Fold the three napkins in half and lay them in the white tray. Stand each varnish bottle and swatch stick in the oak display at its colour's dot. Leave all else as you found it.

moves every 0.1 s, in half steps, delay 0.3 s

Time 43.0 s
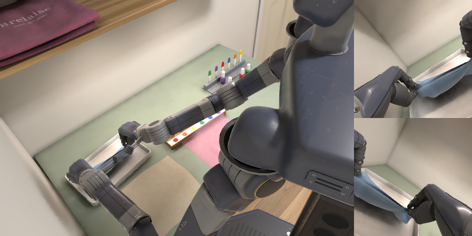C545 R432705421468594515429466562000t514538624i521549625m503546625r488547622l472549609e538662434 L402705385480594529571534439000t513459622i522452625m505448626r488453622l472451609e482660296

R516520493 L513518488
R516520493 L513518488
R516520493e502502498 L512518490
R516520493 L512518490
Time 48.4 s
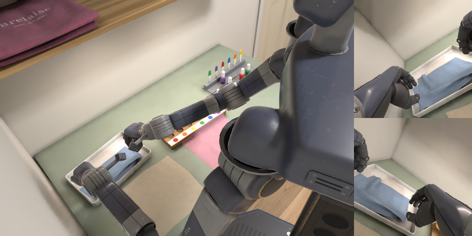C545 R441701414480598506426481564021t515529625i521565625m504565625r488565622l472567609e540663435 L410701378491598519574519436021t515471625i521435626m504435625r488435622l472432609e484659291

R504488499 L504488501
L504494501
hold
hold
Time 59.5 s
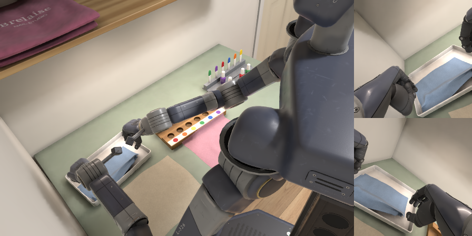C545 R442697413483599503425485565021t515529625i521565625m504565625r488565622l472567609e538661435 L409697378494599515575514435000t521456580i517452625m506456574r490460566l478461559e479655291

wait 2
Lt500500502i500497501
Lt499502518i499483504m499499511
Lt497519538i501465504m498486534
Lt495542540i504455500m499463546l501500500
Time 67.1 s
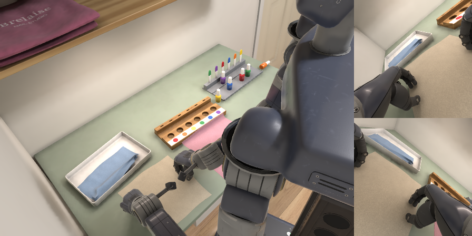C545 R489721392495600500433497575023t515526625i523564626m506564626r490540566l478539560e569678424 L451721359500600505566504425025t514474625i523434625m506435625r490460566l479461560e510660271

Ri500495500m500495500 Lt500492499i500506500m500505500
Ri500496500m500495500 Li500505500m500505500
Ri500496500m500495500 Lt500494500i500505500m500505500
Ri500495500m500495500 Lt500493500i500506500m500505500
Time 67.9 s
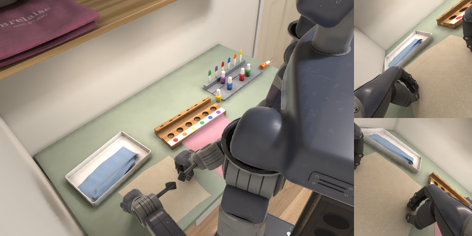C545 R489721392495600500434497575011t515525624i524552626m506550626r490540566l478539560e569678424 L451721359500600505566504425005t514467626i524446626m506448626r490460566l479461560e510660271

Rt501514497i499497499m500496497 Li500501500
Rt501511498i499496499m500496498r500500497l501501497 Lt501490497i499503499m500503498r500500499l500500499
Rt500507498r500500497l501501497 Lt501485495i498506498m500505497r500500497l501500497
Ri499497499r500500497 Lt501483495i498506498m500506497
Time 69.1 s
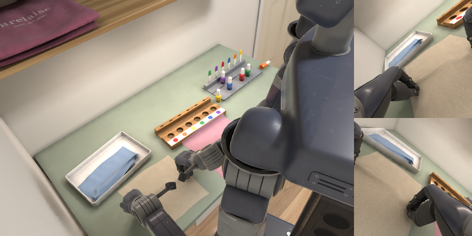C545 R489721392495600500433497575000t515536623i523545624m505543623r490541558l479540552e569679424 L451721359500600505566504425000t515459626i524453625m507453626r490460560l479460554e510660271

hold
Lr499499499l500499499
R500498502t501513496i498494498m500495497r500500501l500500501 L502498502t502476491i497508496m498508495r499498500
R500494502t503524490i496489495m499490494 L502494502t503465484i495513493m497513491l500500501
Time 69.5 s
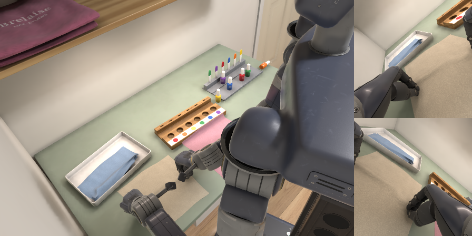C545 R489721392495600500433497575000t516536623i523545624m505544624r490543556l478542551e569679424 L451721359500600505566504425000t515459626i524453625m507453626r490459557l478459551e510660271

R500488502t503529486i494486493m498487492 L500490502498500500500t504460480i493516492m496516490r500499500
R498486500t503529486i495485492m497488492r500501500l501500500 L500490502t504461480m497516490l501500500
R500490500r500501499l501500499 L502492500r500500499
R502496500i496489493m499493493 Ll500500499
Rt504528486 L502498500t499502500i498497501m501494501r500501502l500501502
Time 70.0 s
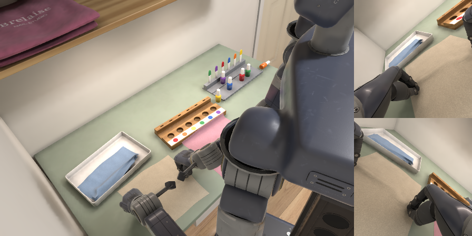C545 R489720393495600500433497575000t515539622i522546624m506542623r490542557l478542552e568678424 L451720359500600505566503425000t516456625i524452625m506454625r490457557l478458552e509660271

Rm499493493 Lr500502505l501502505
Rt503522489i496487494m499495496r500500499l500500499 Lt499501499r500502507l501502506
Rt501513494i497491496m499499499r500501498l500501498 Ll501501505
Rt500507496i499493497m499501500 Lt500498498i500500499m499499500l500500502
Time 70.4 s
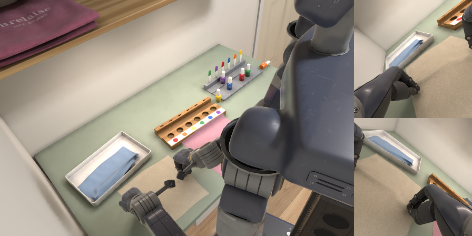C545 R488719392495600500433497575000t516541622i523547624m506542622r490543556l478542551e568678425 L451719359501600504566503425000t516455625i525453625m506455624r490457556l478458551e509660271

Rt500500499i502498499m500508503r500500501l500499501 Lt500504500i501495501m500493502r500500502l500500501
Rt499484502i502513502m501522505r500499504l501498505 Lt500516501i502485501m500483502l500500501
Rt498472503i502525502m500528505r500497511l501497507 Lt500522500i502477500m500473502r500500502
Rt498473502i502525500m501523502r500497509 Lt499521499i500480499m500483499l500500501
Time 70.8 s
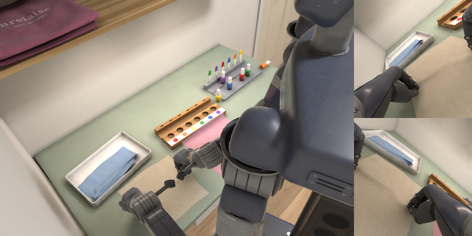C545 R488719392495600500433497575000t516544621i523550625m504542621r490544554l478543549e568678425 L451719359501600504566503425000t516458624i524449626m506452624r490460564l479461558e509660271

Rt500485501i499516499m501516500 Lt499513499i498487499m500488499
Rr500500502l500500502
Rr500500501
Rl500500502
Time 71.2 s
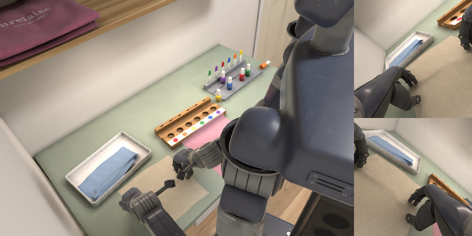C545 R488719392495600500433497575036t514520624i525572627m505570626r490541564l479539556e568678425 L451719359501600504566503425036t516478625i526427626m506427626r490460566l479461559e509660271

Ri500499499
Rt500501501
Rl501500501
hold
hold
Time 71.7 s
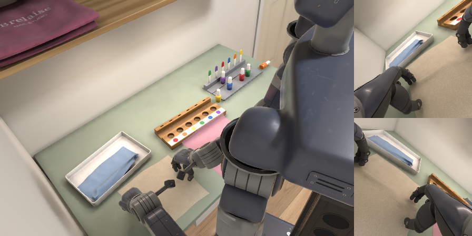C545 R488719392495600500433497575048t515515624i524578625m506578625r490540566l478539559e568678425 L451719359501600504566503425047t515484624i524422626m506422625r490460566l478461559e509660271

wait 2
R502502500 L504502501
R502506500 L504504501
R502508500 L502508500
R502510500 L502510500
R502508500 L502508500
R502506500 L502506500
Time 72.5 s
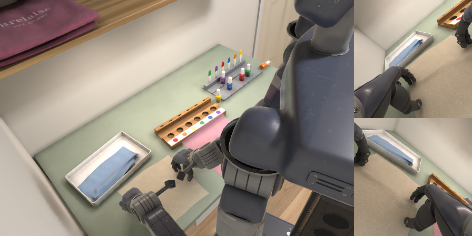C545 R488720392495600500433497575047t515516625i524578625m506578625r490540566l479539559e568678424 L451720359501600504566503425047t515484624i524422626m506422625r490460566l478461559e509660271

hold
Rt501500499
hold
hold
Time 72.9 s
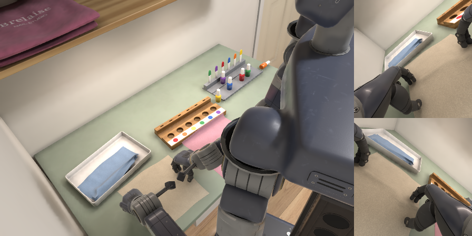C545 R488721392495600500433497575047t514516625i524578625m506578625r490540566l479539559e568678424 L451721359500600505566503425047t515484624i524422626m506422625r490460566l478461559e509660272

Rt501504500i500496500m501496500 L502506500500500500500t501495501i500505500m500505500
Rt501512501i500489500m501488500 Lt500488501i500513500m500512500
Ri500488500m500488500 Li500513500m500512500
R502506502t501500500i500489500m500489500 Lt501497499i500503499m500502499
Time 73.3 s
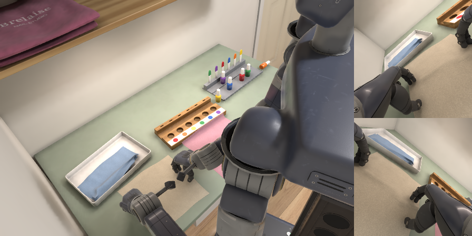C545 R488721392495600500433497575047t514516624i524578625m506578625r490540566l479539559e568678424 L451721359501600504566503425047t515484624i524422626m506423625r490460566l478461559e509660272

Rt501515497i499494499m499494498r500500499l500500499 Lt502481496i499507498m500507498r500500498l501500499
Rt503529492i498489497m499489495r500500497l500500497 Lt503467490i498514496m500513495r500500497l501500497
Rt504540486i498486495m499486493 L500506502t504460486i498518494m499517493r500500497
Rt503529488i498487495m500488495r500500497l501500497 Lm499512495r500500497l501500497
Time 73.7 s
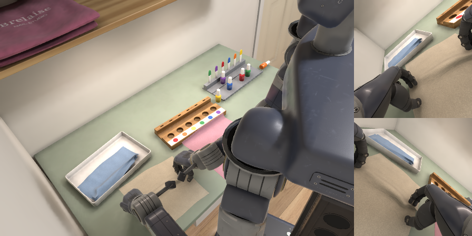C545 R489721392495600499433497574030t515519625i524564625m506564626r490540566l479539559e568678424 L451721359501600504566502425033t514482625i524434625m506433625r490460566l478461559e509660272

R504502499500500500500t502518492m500491497r500500497 Lt502488495i499509497m500507498r500500497
Rt501515494i499489496r500500497l500501498 Lt499517507i501493503m501491505r500500504l500500503
Rt501513495i499490497m500492497r500500497l500500498 Lm501490505r500500502l500500502
Rt500509497i499491498m500493498r500500497l500500498 Li501492503r500500502l500500502
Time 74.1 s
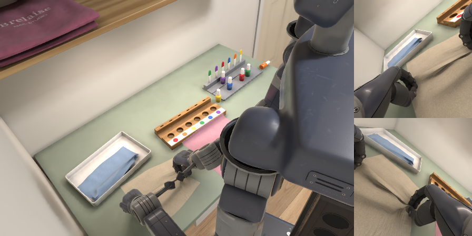C545 R488721393495600500434497575000t517543619i523558623m506556622r490540562l479539556e568678424 L451722359501600504566502425000t516452617i523445622m505448620r490460562l479461556e509661272

Rt499504499i499493499m500495499l500501498 Li501493502m500495502r500500502l500500502
R502500500500500500500t499502500i499495499m499497500r500501498l500501498 L502500500t500507502r500500502
Ri499495499m499497500 Lt500508502i501495501m500497501
Rt499505499m500496499l500501499 Lm500497501
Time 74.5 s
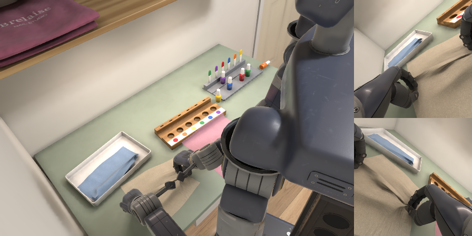C545 R488721393495600500434497575000t517542621i523558624m507555623r490540559l479540553e568678424 L451721359501600505566503425009t515463623i523440625m506440624r490460564l479461558e509660272

Ri500495499r499501499 Lt499507502i500499500
Rl500501499 Li500501500
Rt500504499r500501499 Lt499507502i500503500m500499501
Rt499503499i499497499m499498499r500501499 L502502498t500508501i500501499m500499500
R500502500t499498500i500501500m500502500r500501501l500500501 L502500498t500510501i500499499
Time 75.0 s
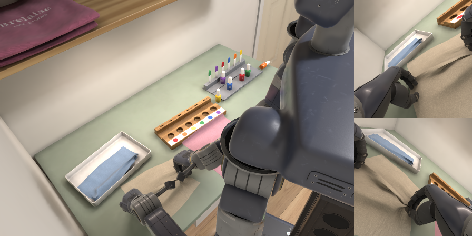C545 R488721393495600500434497575000t516540622i523556625m507554624r490541557l478542551e568678424 L451721359501600505566503425017t515467624i524435626m506437625r490460566l479461560e509660272

R500504500t499485502i501515501m500516502r500500503 L502496498
Rt499472502i500525501m500526502r500498508l501498504 L502490498
Rt499471501i500527500m500527501r500499505l501497507 L502484498t500501500
R504504501498500498500t500473500m500522499 L502478502t500496499
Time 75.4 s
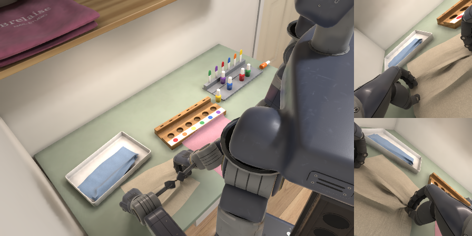C545 R488721393495600500434497575003t516538622i523556625m506555624r490542557l478542551e568678424 L451721359501600504566503425023t515473625i524436625m506436626r490460566l479461560e509660272

Rt500478499m500511499r500500502 L499476506t500495499
Rt500483499m500502500l500500502 L495480513500502500500t500496499
Rt499486499r500500502 L492488519500504500500
Rt500498501i500498501m500499501r500500502 L492492521
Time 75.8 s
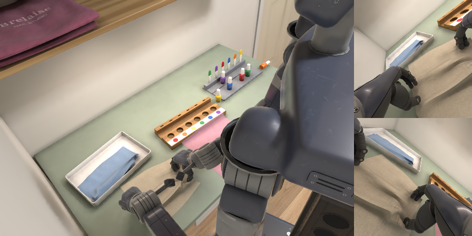C545 R488721393496600499434498575059t516512624i524585625m506586625r490541563l479539558e568678424 L451717359501600504566503425024t515475625i524435625m506435626r490460566l479461560e509660271

Rt500513501i500493500m500497500r500500499l500500499 L494494519500502500500t500499500
Rt501525500i499489500m500492499r500500497l501500497 L495496513
Rt502533497i499487499m500488498 L496498509500502500500
Rt501525497r500500497l501501497 L499498506
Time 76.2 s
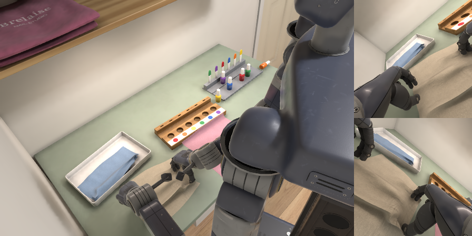C545 R488721393496600499434498575068t515502624i524585626m506584625r490541565l479539560e568678424 L449715363501600504565503424022t515472624i524435625m506435626r490460566l479461560e505660273

Rt500513498i500492499m500492500r500500497
Rt499501500l500500498 L502498502
Rt499497501r500500497l500500498
Rt499496501i500498500l500500498
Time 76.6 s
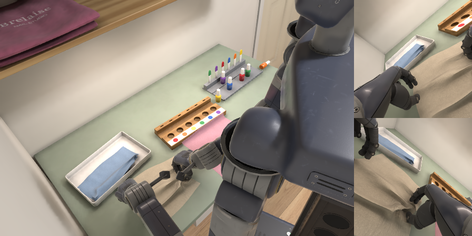C545 R488721393496600499434498575026t516531622i523571625m506572623r490541561l479540556e568678424 L448714365502600504564502423021t515471624i524435625m506435626r490460566l479461560e503660275

Rt499495502m500499501r500501499l500501499
Rt499494502
Ri501500501r499501502l500500501
R502498498i501499501m500499500r500500503l500500502
R502492498r500500503l500499503
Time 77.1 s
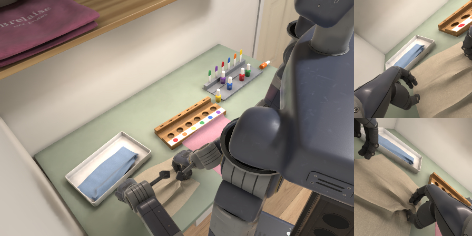C545 R488721393496600499434498575022t516531623i523567624m506569624r490541558l479540553e568678424 L448714365501600504564502423021t515471624i524435625m506435626r490460566l479461560e503660275

R502484500t500497501r500499503
R500478500i500499500m500499500l501500502
R500478500r500500502
R500478500t500492500i500510500m500509501r500500502l500500502
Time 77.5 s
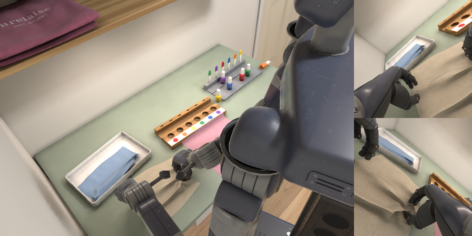C545 R488720393496600499434498575026t515526624i524566625m506568625r490541562l478540556e568678424 L448714365501600504564502423021t515471624i524435625m506435626r490460566l479461560e503660275

R500482500t500484500i500519500m500517501r500500502
R500486502t500484500i500518500m500516500r500500502l500500502
hold
hold
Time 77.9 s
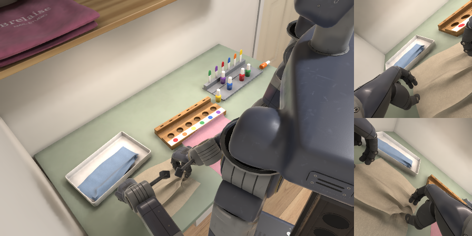C545 R488715393496600499434498575036t515521625i524571626m506572625r490541564l479539558e566678425 L448714365501600504564502423021t515471624i524435625m506435626r490460566l479461560e503660275

hold
hold
Rt500506500i500495500m500495500 L502500498t500506500i500495500m500494499
R502502500500502502500t500512500i500488500m500488500l500499500 L505502497t500508500i500492500m500492499
R503504503498504502500t500512500i500488500m500488500 L505504495500500498500t500507500m500493500
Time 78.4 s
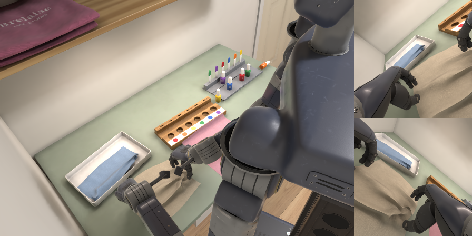C545 R487714393496600499434498575063t515508625i524585626m506585625r490541566l479540560e565678425 L448714365501600504564502423021t515471624i524435625m506435626r490460566l479461560e503660275

R503504503498504502500t500511500i500489500m500490500 L507504495
R501504504497502503500t500503500m500495500 L507504495500502498500
R501506504498502502500t500503500m500497500 L507504495503502497500
R501504504498504502500t500503499i499497499 L505504495
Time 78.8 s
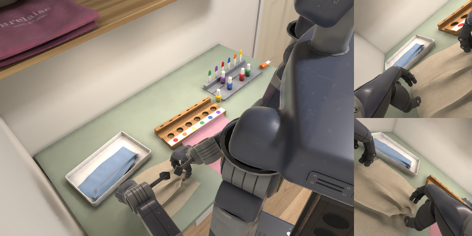C545 R487715393495600499435498576039t515519625i524574626m506573625r490541566l478539560e566678425 L448715364502600504564502423036t515479624i524428625m506428625r490460566l479461560e503660274

R502502502t500511498i499495499m500495499r500500498l501501498 L505502497500500498500
Rt500501500i500501500m500499500r500499500l501500500
Rm500501500r500500501
Rl500500501
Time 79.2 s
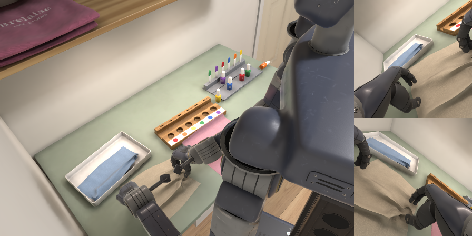C545 R487716394494600497437499577029t515525624i523568625m506569625r490541566l478539560e567678425 L449716363504600506563502423037t515479624i524427625m506427625r490460566l479461560e504659273

hold
R502500500
R502502500 L502502500
R502504500 L502504500
R502508500 L502508500
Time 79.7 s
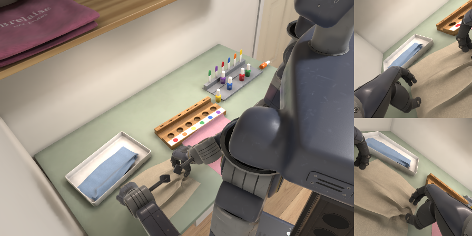C545 R487716394494600497437499577030t515525624i524569625m506569625r490540566l479539560e567678424 L449716363505600506563501423037t515479624i524427625m506427625r490460566l479461560e503659273

R502510500 L504510501
R504512501 L504512501
R504516501 L502514500
R502514500 L502514500
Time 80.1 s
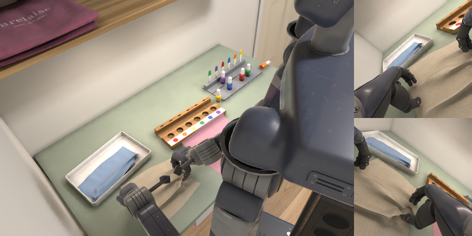C545 R487718394494600497437499577030t515525624i524569625m506569625r490541566l479539560e568678424 L449718363505600505563501423037t515479624i524427625m506427625r490460566l479461560e503659273

R502512500 L502512500
R502508500 L502508500
R502508502 L502508500
hold
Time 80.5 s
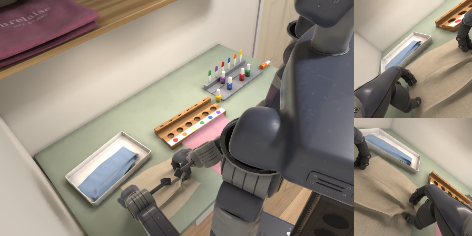C545 R487721394494600497437498577030t515525624i524569625m506569625r490541566l479539560e569679424 L449721363505600506563501423037t515479624i524427625m506427625r490460566l479461560e504660274

hold
R502508500m500500501
hold
Rt500505500i500496500m500497501 Lt500496500i500503500m500503500
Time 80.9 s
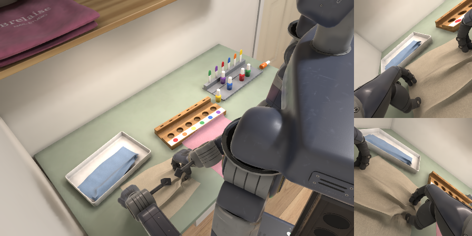C545 R487721394494600496437499577030t515524624i524569625m506569625r490541566l479539560e569678424 L449721363504600506563501423037t515479624i524427625m506427625r490460566l479461560e504660274

Ri500495500m500495500 Lt500495500i500504500m500504500
Ri500495500 Li500504500m500504500
R502510500t500501500i500495500m500495500 Lt501500500i500504500m500504500
Ri500495500m500495500 Li500504500m500504500
Ri500495500m500495500 Li500504500m500504500
Ri500495500m500495500 Li500504500m500504500
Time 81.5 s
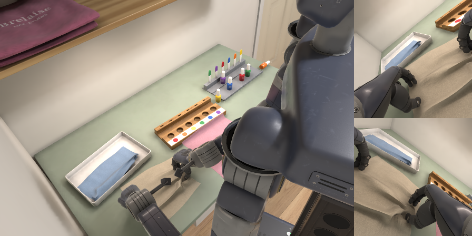C545 R487721394493600497437498577024t515525625i524565625m506565625r490541566l479539560e569679424 L449721363505600505563501423033t515479624i524431625m506430625r490460566l479461560e504660274

Ri500495500m500495500 Li500504500m500504500
Ri500494500m500495500 Li499504500m500504500
Ri500494500m500495500 Li499505500m500504500
Ri500494500m500495500 Li500505500m500505500
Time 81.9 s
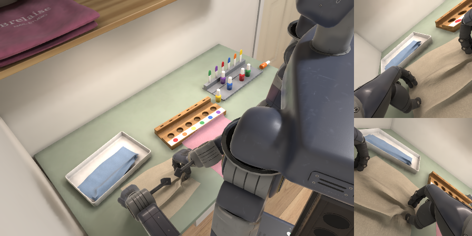C545 R487721394493600496437499577020t515524625i524558626m506560625r490541566l479539560e569679424 L449721363504600505563501423030t515480624i524436625m506434625r490460566l479461560e504660274

Ri500494499m500495500 Lt500499500i500506500
Ri500495499m500495500 Li500506500m500505500
Rm500495500 Li500506500m500505500
Rm500495500 Li500506499
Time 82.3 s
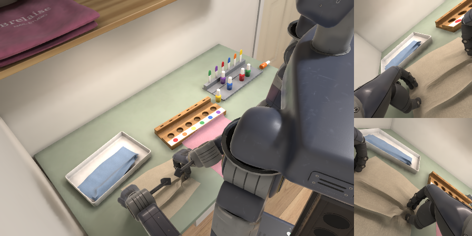C545 R487721394493600497437499577015t515524625i524552626m507555625r490541566l479539560e569679424 L449721363504600506563502423027t515480624i524439626m506438625r490460566l479461560e504660274

Rt500512498i498497499m499497499r500500499 Li500506499m500505500
Rt502526493i496491496m499492495r500500497l500500498 Li500505499m500505500
Rt504537486i494486493m498487491
Rt504535485i495486493m498487492r500500497l501500497 Lm500505500
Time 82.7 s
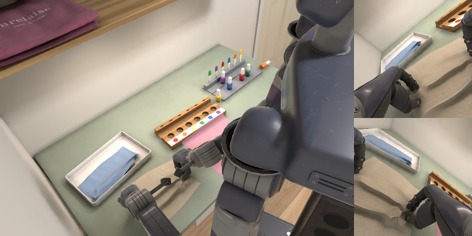C545 R487721394493600497437498577009t515524625i524547625m507549625r490541566l479539560e569679424 L449721363504600506563502423019t515480624i524448626m506444625r490460566l479461560e504660274

Rt504535485r500500497 Lm500505500
Rm498486492r500500497l501501497 Lm500505500
Rt504536484r500500497 Lt501489499i499501500m499502499
Rm498485491r500500497l500500498 Lt502475495i497508497m499507496r500500497l500500498
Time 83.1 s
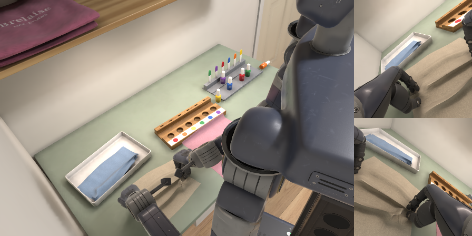C545 R487721394494600496437499577000t515531624i523545624m506547624r490540564l479539558e569679424 L449721363504600506563502423015t515480624i524452625m506448625r490460566l479461560e504660274

Rl500500498 Lt504463488i495514493m498512492
Rr500501497l500500498 Lt504465486i495514492m498514492r500500497l501500497
Rl500501498 Lr500500497
Rr499501498 L500506500r500500497l501499497
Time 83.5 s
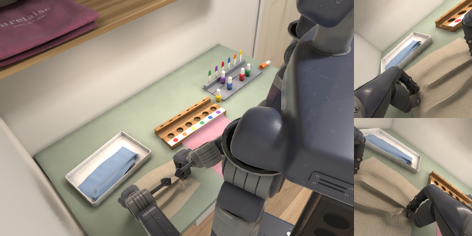C545 R487721394494600496437499577000t515531624i523545624m506546624r491540560l479540554e569679424 L450721363505600505563501423003t515473624i523455624m506454623r490460565l479461559e504660274

Rr499501499l500501499 Lt503469487i495515492m498513492r500500497
Rl500501499 Lr500500497l500500498
R502508502r500502499 Lr500499497l500500498
R502504502 L500502500t503469486l500500498
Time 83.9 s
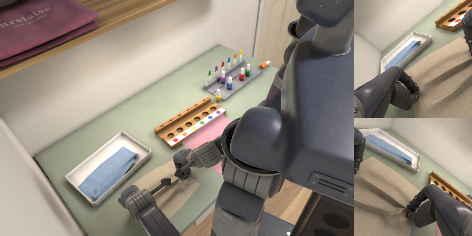C545 R487721394494600496437499577000t515531624i523545624m506546624r490541557l479541552e569679424 L449721363504600506563501423000t516468623i522454624m506456623r490460561l479460556e504660274

R502498502 L500496500i494515492r500499498l500499498
R502488502t504536484 L502488500m498513492
R502478502 L504478501r499499499l500499499
R502468500 L504470501t502469486l500499499
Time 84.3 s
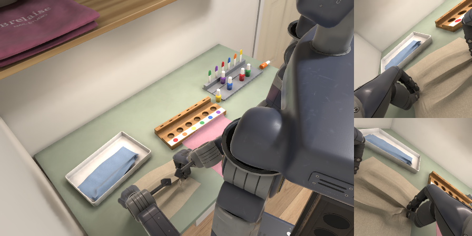C545 R487721394494600497437499577000t515531624i523545624m506546624r490543556l478542551e569679424 L449721363505600505563501423000t516467623i523454624m506456623r490459558l479460553e504660274

R502466498e486494509 L502466500r500499499
R502464500t504536483m498485490e486494509 L502464500502500502500r500498499
R502466502502500502500e486496507 L502466500
R502466500 L502466498
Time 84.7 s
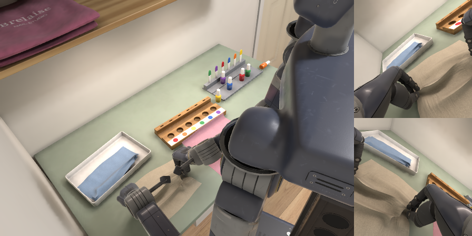C545 R487717394494600497437499577000t516532624i523546624m506546624r490543556l478542551e568678424 L449717363505600506563501423000t517466623i524454624m505459622r490458557l478459551e504659273

R504464501 L504466501502500500500
R502464500502500500500 L504466501
R502466500 L502466500
R500466502502498502500 L502466502502500502500
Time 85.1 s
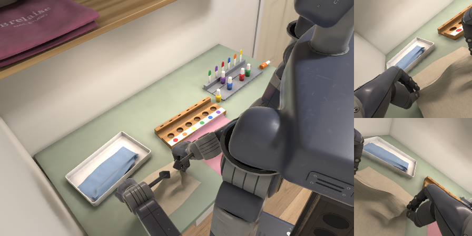C545 R487709394493600497437497577000t515532624i523546624m506546624r490543556l478542551e565677426 L449710363504600506564503423000t517465623i524454624m505459622r490457556l478458551e503658272

R497466503503498503500 L500466502
R494466507 L498466502502498502500
R492468507502498502500 L495466505503498503500
R490470508503496503500 L492468507503498503500
